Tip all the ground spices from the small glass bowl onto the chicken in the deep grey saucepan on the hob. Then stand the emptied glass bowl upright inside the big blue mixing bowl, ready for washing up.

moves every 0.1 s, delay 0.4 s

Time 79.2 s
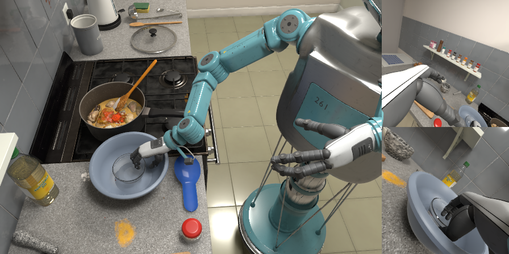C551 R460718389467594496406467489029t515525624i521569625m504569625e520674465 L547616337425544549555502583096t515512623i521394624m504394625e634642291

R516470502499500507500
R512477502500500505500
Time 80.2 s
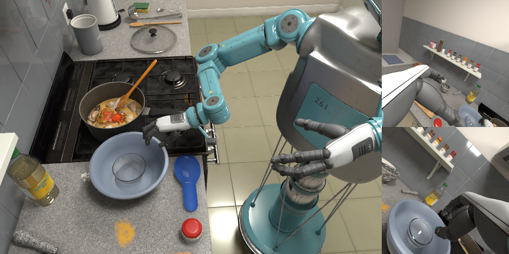C551 R471688391448585494416447490029t515525624i521569625m504569625e518670470 L547616337425544549555502583096t515512623i521394624m504394625e634642291

hold
hold
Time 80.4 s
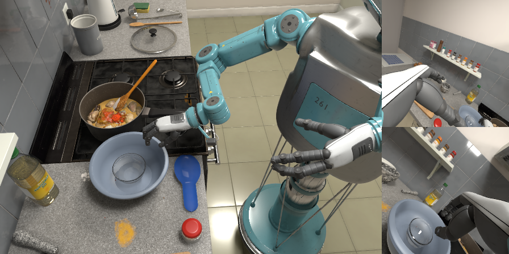C551 R471688391448585494415447490029t515525624i521569625m504569625e518670470 L547616337425544549555502583096t515512623i521394624m504394625e634642291

hold
hold
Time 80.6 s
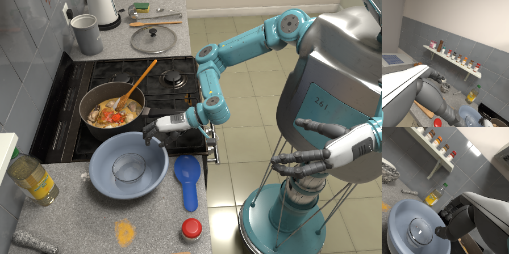C551 R471688391448585494415448490029t515525624i521569625m504569625e518670470 L547616337425544549555502583096t515512623i521394624m504394625e634642291

hold
hold
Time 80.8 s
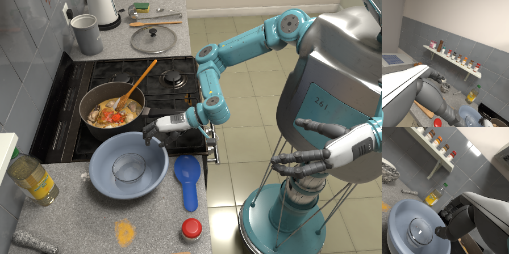C551 R471688391448585494415448490029t515525624i521569625m504569625e518670470 L547616337425544549555502583096t515512623i521394624m504394625e634642291

hold
hold
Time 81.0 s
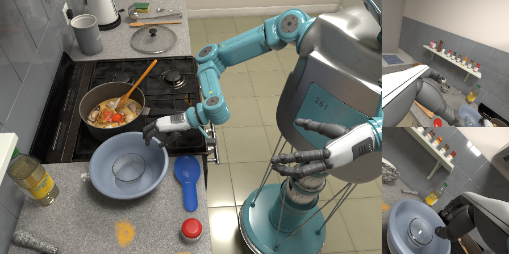C551 R471688391448585494415448490029t515525624i521569625m504569625e518670470 L547616337425544549555502583096t515512623i521394624m504394625e634642291

hold
hold
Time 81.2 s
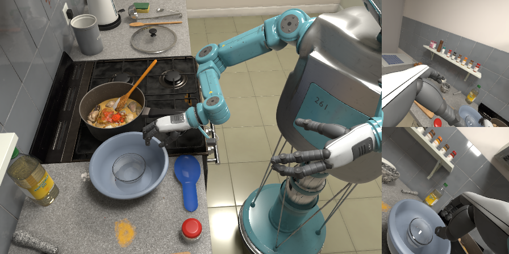C551 R471688391448585494415448490029t515525624i521569625m504569625e518670470 L547616337425544549555502583096t515512623i521394624m504394625e634642291

hold
hold
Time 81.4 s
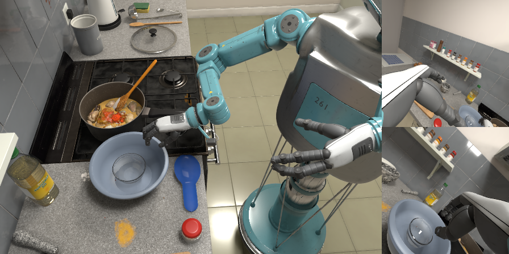C551 R471688391448585494415448490029t515525624i521569625m504569625e518670470 L547616337425544549555502583096t515512623i521394624m504394625e634642291

hold
hold
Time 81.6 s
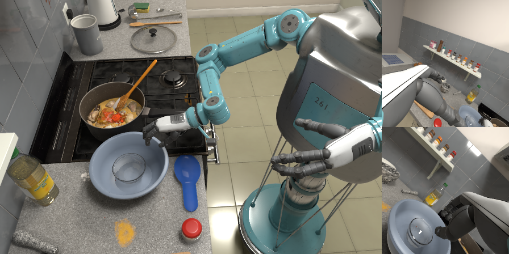C551 R471688391448585494415448490029t515525624i521569625m504569625e518670470 L547616337425544549555502583096t515512623i521394624m504394625e634642291

hold
hold
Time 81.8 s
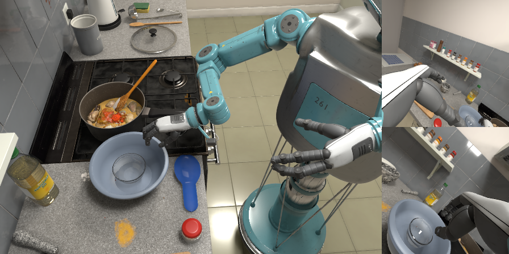C551 R471688391448585494415448490029t515525624i521569625m504569625e518670470 L547616337425544549555502583096t515512623i521394624m504394625e634642291

done
